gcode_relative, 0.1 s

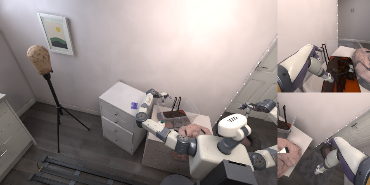R 450 -260 457, 0 0 -100, 100 0 0, 96, tips 15 -12 123, 21 106 124, 4 106 125, -13 107 122, -28 104 102. L 619 315 262, -6 -59 -81, -79 52 -32, 72, tips 15 13 123, 15 -105 123, 6 -44 74, -10 -40 66, -22 -39 60. Base. Camera -486 479 1257, 75 9 -65, 20 -97 9

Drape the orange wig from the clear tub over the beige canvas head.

T2 G91 G1 X2.1 Y-20.8 Z2.0 A2.1 B-1.2 C-3.3 S72.3
